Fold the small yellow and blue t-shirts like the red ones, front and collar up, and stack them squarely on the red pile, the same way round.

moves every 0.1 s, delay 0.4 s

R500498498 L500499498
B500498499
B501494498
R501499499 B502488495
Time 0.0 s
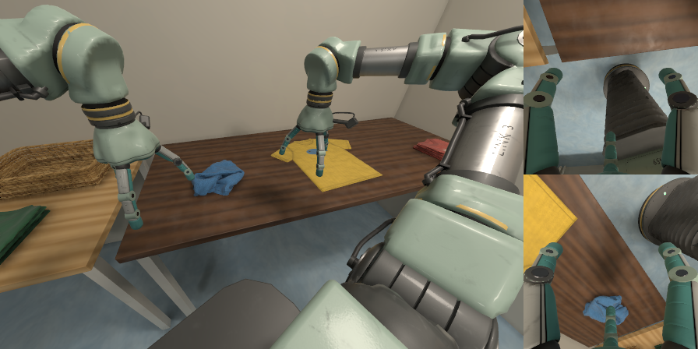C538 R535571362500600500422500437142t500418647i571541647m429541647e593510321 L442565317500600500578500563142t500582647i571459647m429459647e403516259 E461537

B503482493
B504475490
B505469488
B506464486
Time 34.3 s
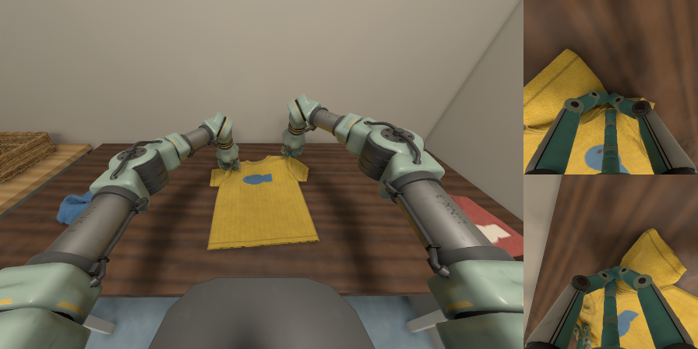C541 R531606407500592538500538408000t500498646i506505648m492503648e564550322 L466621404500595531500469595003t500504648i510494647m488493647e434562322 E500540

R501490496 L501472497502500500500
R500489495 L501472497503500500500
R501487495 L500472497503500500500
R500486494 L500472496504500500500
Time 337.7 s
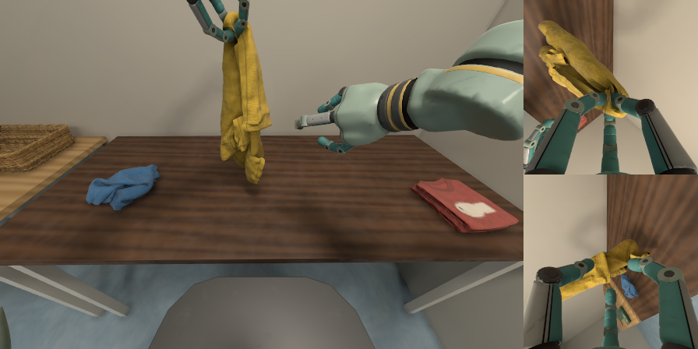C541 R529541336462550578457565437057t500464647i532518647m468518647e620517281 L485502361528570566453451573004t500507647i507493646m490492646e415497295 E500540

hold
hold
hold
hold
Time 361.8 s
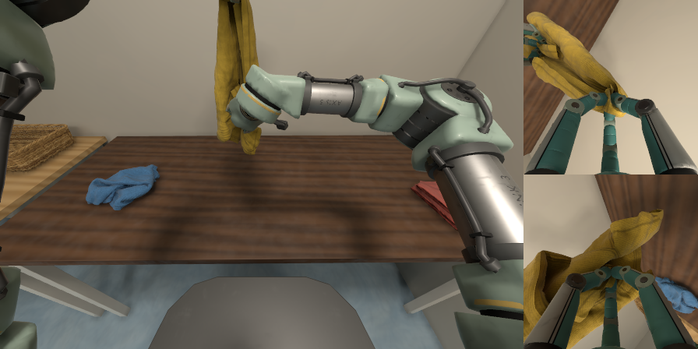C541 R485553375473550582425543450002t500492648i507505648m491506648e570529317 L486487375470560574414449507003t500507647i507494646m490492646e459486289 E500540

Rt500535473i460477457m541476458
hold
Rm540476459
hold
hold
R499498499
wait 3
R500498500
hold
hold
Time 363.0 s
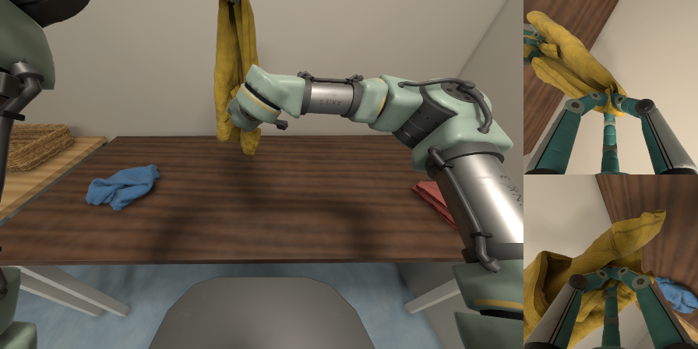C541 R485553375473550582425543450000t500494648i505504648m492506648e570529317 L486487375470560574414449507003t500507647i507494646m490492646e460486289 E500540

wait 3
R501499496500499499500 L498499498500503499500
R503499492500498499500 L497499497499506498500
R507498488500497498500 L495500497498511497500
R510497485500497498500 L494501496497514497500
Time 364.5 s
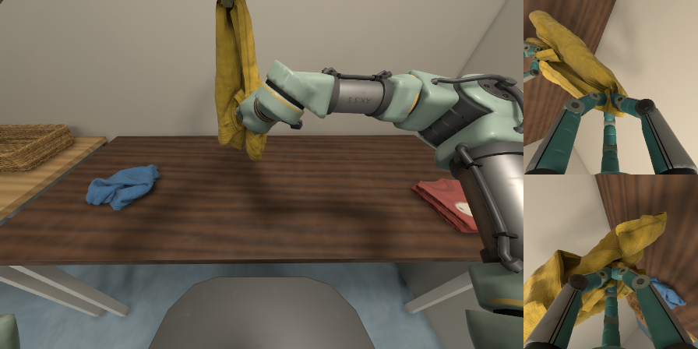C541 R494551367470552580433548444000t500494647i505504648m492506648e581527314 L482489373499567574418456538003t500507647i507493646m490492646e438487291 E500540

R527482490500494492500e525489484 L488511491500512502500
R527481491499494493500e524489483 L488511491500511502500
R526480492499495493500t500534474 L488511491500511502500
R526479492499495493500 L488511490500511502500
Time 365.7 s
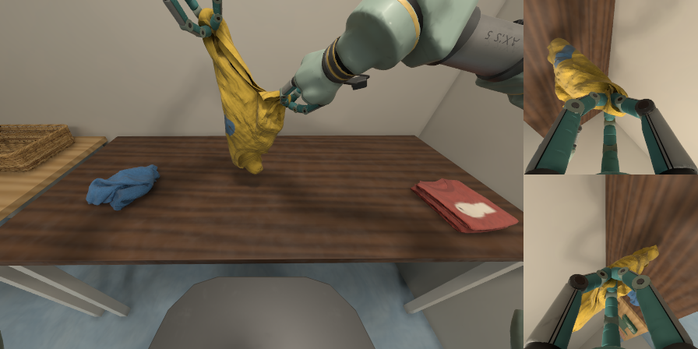C541 R520534358468561572459560431000t500495647i505504648m492506648e604517297 L471501365527570566446454570003t500507647i507493646m490492646e408500293 E500540

R518470499500492491500 L492512490501507503500
R516470499500492491500 L493512491501507503500
R513471499500493492500 L493511492501507503500
R509475499500494493500 L495509492501506502500
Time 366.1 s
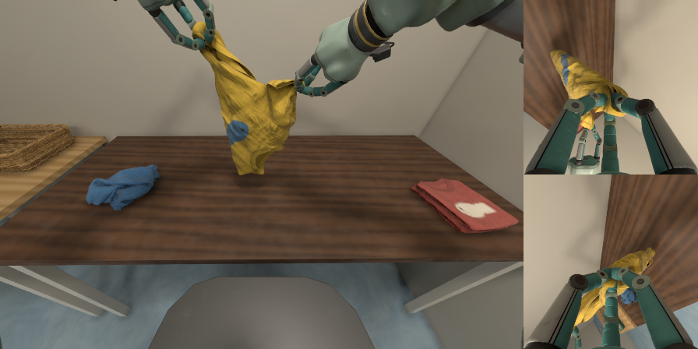C541 R527525358468565569472563428000t500495647i505504648m492506648e606512293 L468506362531570565454452574003t500507647i507493646m490492646e401504292 E500540

R506480499500496495500 L496506494
R504485499500497496500 L498504495501503501500
R503491499 L499502497
hold
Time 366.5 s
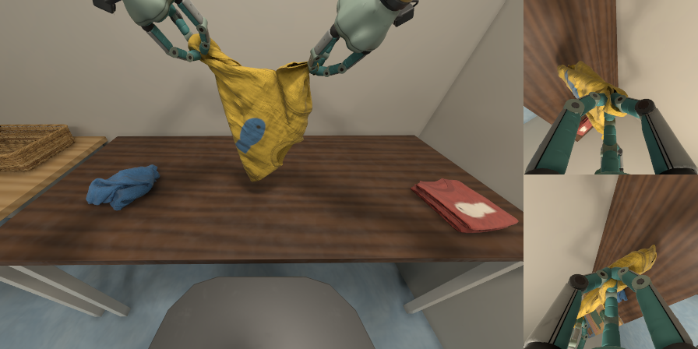C541 R532515358468568566485565425000t500495647i505504648m492506648e605507290 L466511359534570563462449577003t500507647i507493646m490492646e396507291 E500540

hold
hold
hold
hold
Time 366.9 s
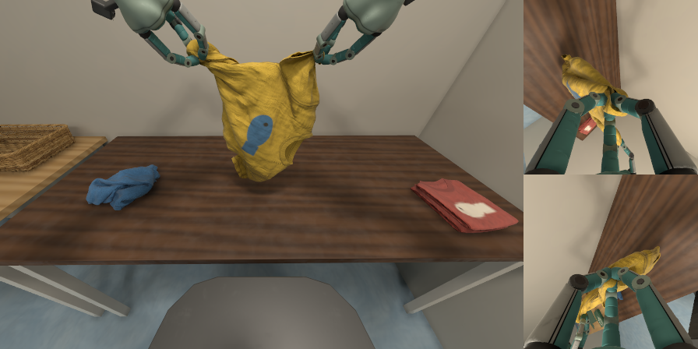C541 R533512358469569565489565425000t500495647i505504648m492506648e604505289 L466512358535570563464448578003t500507647i507493646m490492646e395509291 E500540

hold
L500498499
hold
hold
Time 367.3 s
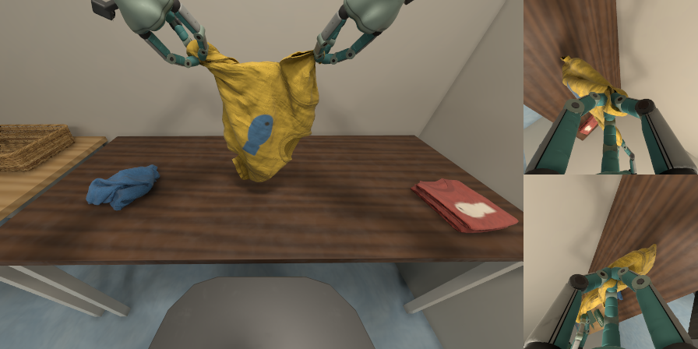C541 R533512358469569565489565425000t500495647i505504648m492506648e604505289 L465512358535570563464448578003t500507647i507493646m490492646e395509291 E500540

L501498498
hold
hold
hold
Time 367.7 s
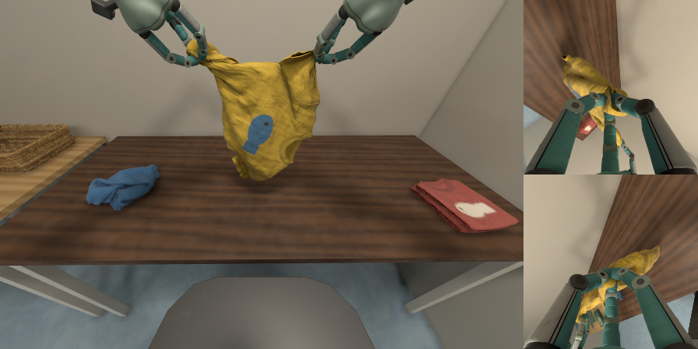C541 R533512358469569565489565425000t500495647i505504648m492506648e604505289 L465512358535570563464448578003t500507647i507493646m490492646e395509291 E500540

hold
hold
hold
R500499498500499500500
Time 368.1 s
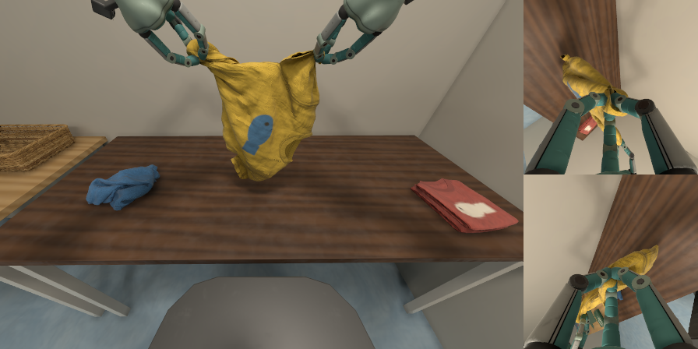C541 R533512358469569565489565425000t500495647i505504648m492506648e604505289 L466512358535570563464448578003t500507647i507493646m490492646e395508291 E500540

hold
hold
hold
hold
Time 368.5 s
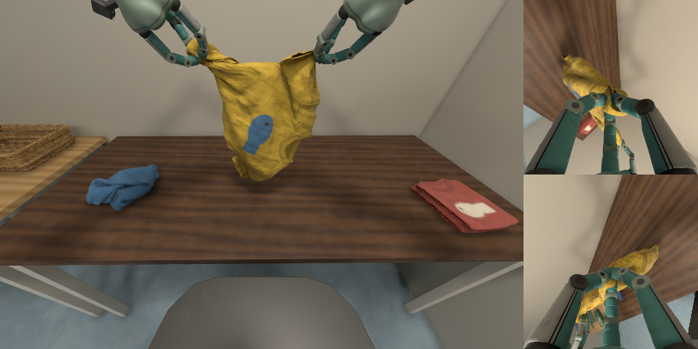C541 R533512358469569565489565425000t500495647i505504648m492506648e604505289 L466512358535570563464448578003t500507647i507493646m490492646e395508291 E500540

hold
hold
hold
R501493495 L500499495499500500500
R501486490500499500500 L500500490
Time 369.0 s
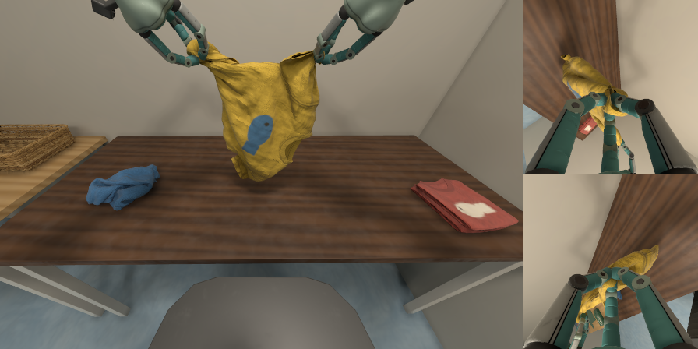C541 R533512358468569565490565425000t500495647i505504648m492506648e604505289 L466512358535570563464448578003t500507647i507493646m490492646e395508291 E500540

R501477483499498499500 L499501484498501500500
R502472478498497499500 L499501478497501499500
R502467473498497499500 L499502474496501499500
R502466470498497499500 L500502470495501499500
R502467467498496499500 L500503467495502499500
R503469465498496498500 L500503465494502499500
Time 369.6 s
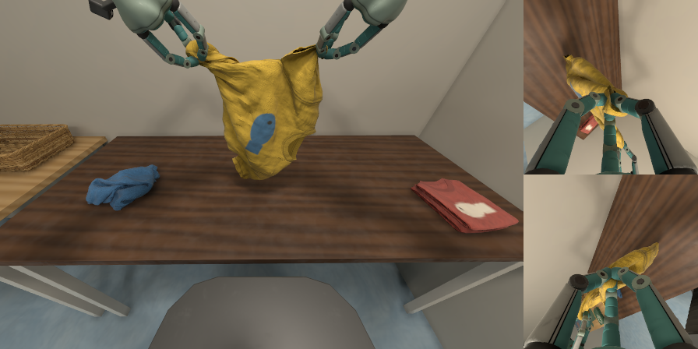C541 R533507355468570564491565424000t500495647i505504648m492506648e603502286 L466512355535571561464450579003t500507647i507493646m490492646e393508289 E500540

R503475461498495498500 L500505461494502499500
R502481458497495498500 L500505458493502499500
R503489455496494499500 L499505456493502498500
R503494454496492499500 L500505455492502498500
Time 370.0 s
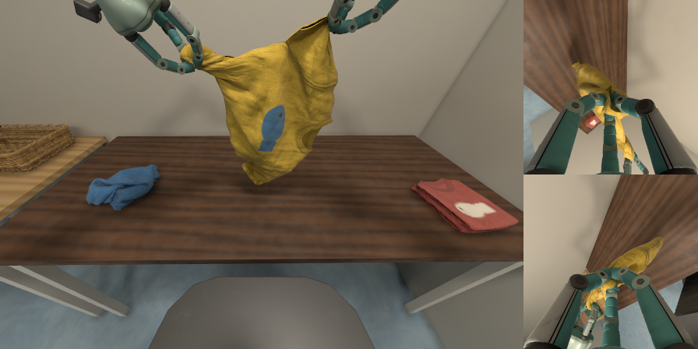C541 R534496345466572561495563422000t500495647i505504648m492506648e602495280 L466514345537573557465455582003t500507647i507493646m490492646e390509287 E500540

R503497454495492499500 L500504454492502498500
R502498454495491499500 L500504454492503498500
R502499454495492499500 L500504454492503498500
R502499454495491499500 L499506454491503498500
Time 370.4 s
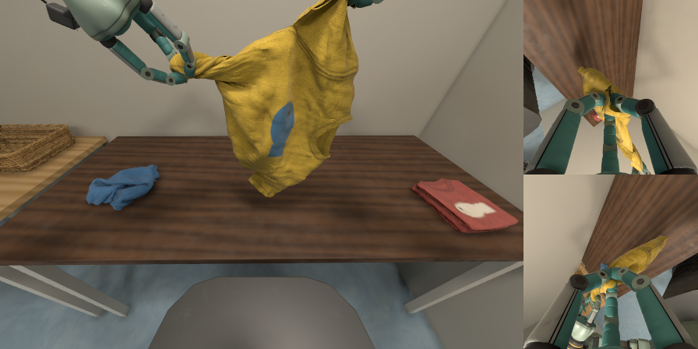C540 R535491331464575556501560420000t500495647i505504648m492506648e604492274 L466516331540577550466462586003t500507647i507493646m490492646e387509283 E500540

R501499455494491499500 L500509455490503498500
R501501457493490499500 L499513457490503498500
R501510462493492499500 L499521462490503498500
R500521467493494500500 L500528468491502499500
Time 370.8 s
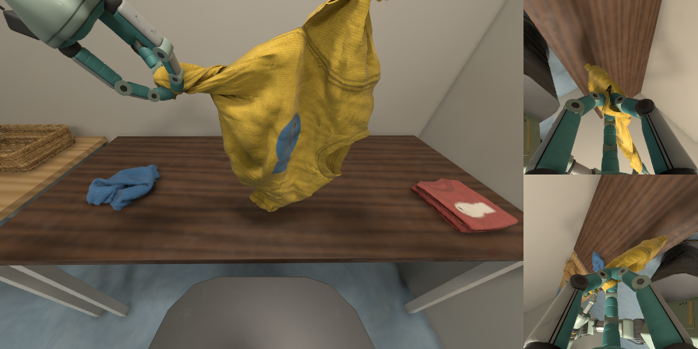C540 R535491315460578548510556417000t500495647i505504648m492507648e608492269 L466518315543580542468471590003t500507647i507493646m490492646e383510280 E500540

R500532475493496500500e517517502 L500534475491502500500e489516500
R501537480494496500500 L500536481492502500500
R501537486495497500500 L500534486494502500500
R501533491495497500500 L500530490495502500500
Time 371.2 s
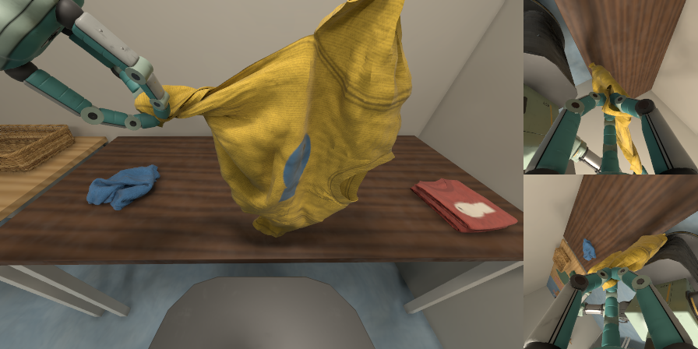C540 R535492302456581539519550415000t500495647i505504648m492507648e609493267 L465522302546583532470480593003t500507647i507493646m490492646e381512279 E500540

R500525495 L500524494
R500518497 L500517497497501500500
R500510498499499500500
L500503499
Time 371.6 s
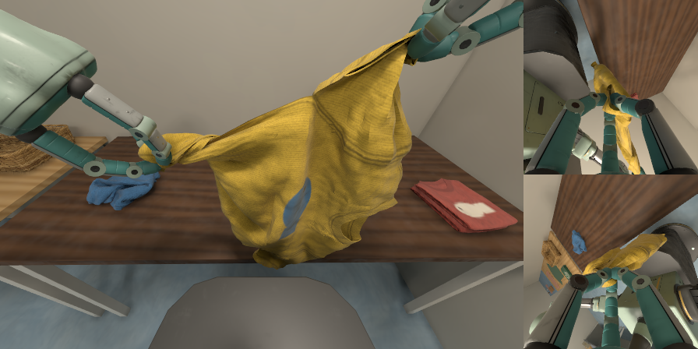C540 R535506294455584530523543413000t500495647i505504648m492507648e616500269 L465536294547585523472490595003t500507647i507493646m490492646e376519279 E500540

hold
hold
hold
hold
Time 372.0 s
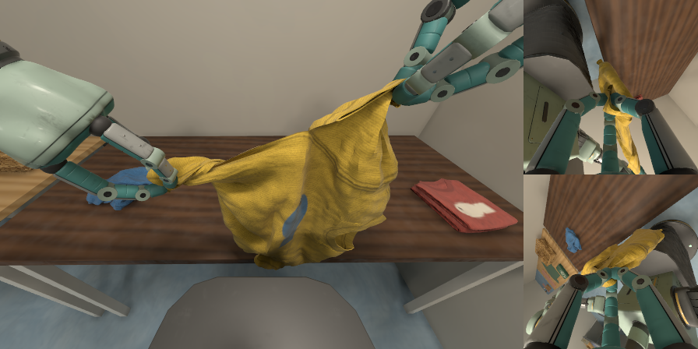C540 R535512294455585527524541412000t500495647i505504648m492507648e618503270 L466542294547586520473493596003t500507647i507493646m490492646e376522280 E500540

hold
R501498499
hold
hold
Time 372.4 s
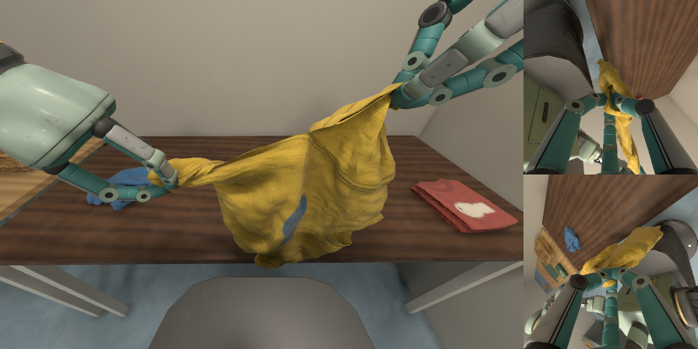C540 R535512294454585527524541412000t500495647i505504648m492507648e618503270 L465542294547586519473493596003t500507647i507493646m490492646e376522280 E500540

hold
hold
hold
hold
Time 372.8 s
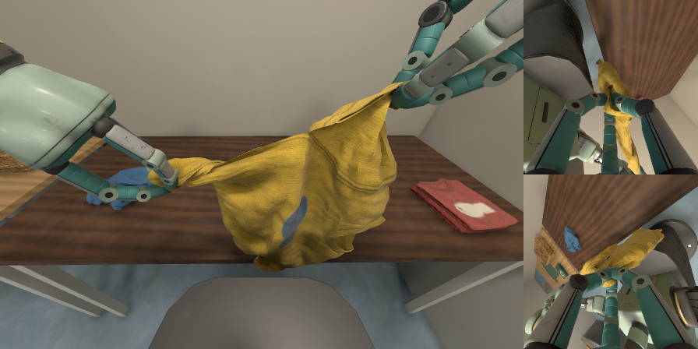C540 R535512294454585527524541412000t500495647i505504648m492507648e618503270 L465542294547586519473493596003t500507647i507493646m490492646e376522280 E500540

hold
hold
hold
hold
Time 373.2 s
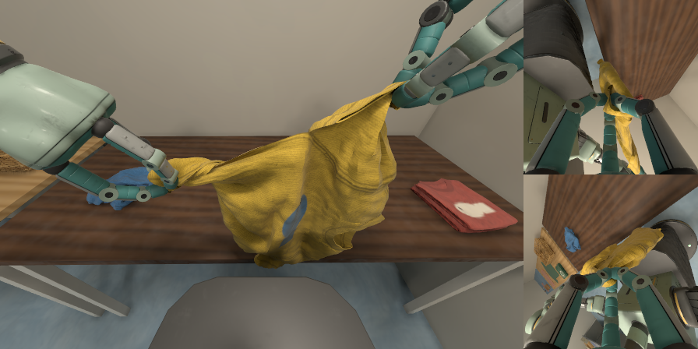C540 R535512294454585527524541412000t500495647i505504648m492507648e618503270 L466542294547586520473493596003t500507647i507493646m490492646e376522280 E500540

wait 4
L500499499502502502500
L500499499504505503500
L500499499506509505500
L500498499508513505500
L500498498510515506500
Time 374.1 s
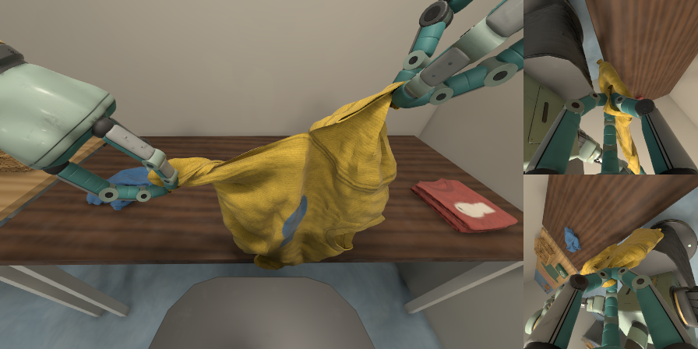C540 R535512294454585527524541412000t500495647i505504648m492507648e618503270 L466542294547586520473493596003t500507647i507493646m490492646e376522280 E500540

L499498498511517507500
L499498498511518508500
L499498499511518508500
L500498499511518508500
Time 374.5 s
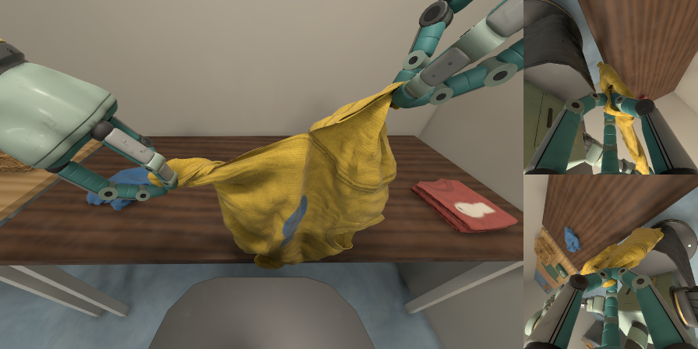C540 R535512294454585527524541412000t500495647i505504648m492507648e618503270 L465542294545587521485484598003t500507647i507493646m490492646e377521280 E500540

L500499499511517508500
L500499499511518508500
L499499499511518507500
L499498499512518507500
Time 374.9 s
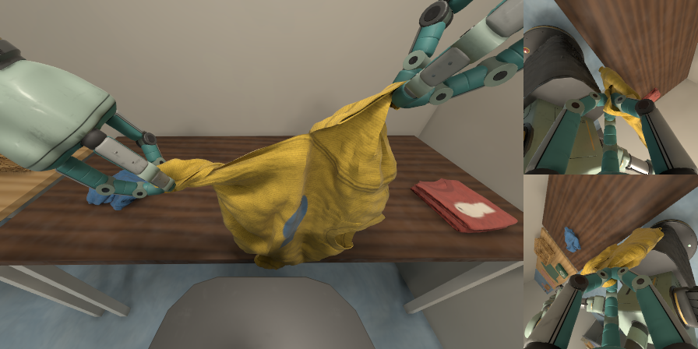C540 R535512294454585527524541412000t500495647i505504648m492507648e618503270 L465542294542588523507471596003t500507647i507493646m489493646e378519281 E500540

L499498498512517507500
L499498498511517508500
L499498498511517508500
L500498499511518508500
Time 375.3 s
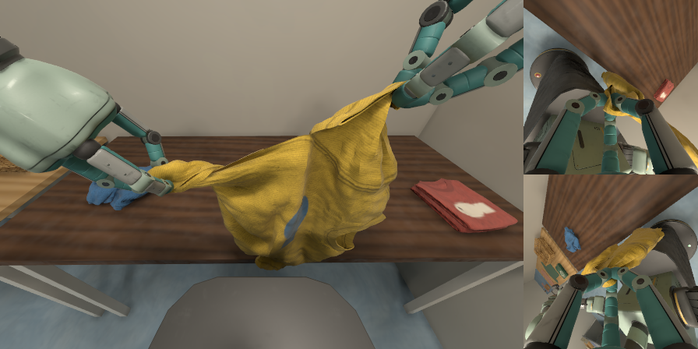C540 R535512294454585527524541412000t500495647i505504648m492507648e618503270 L465542294539588526530461587003t500507647i507493646m489493646e379518281 E500540

L500499499512518508500
L499499499511518508500
L499499498511518507500
L499498499511518507500
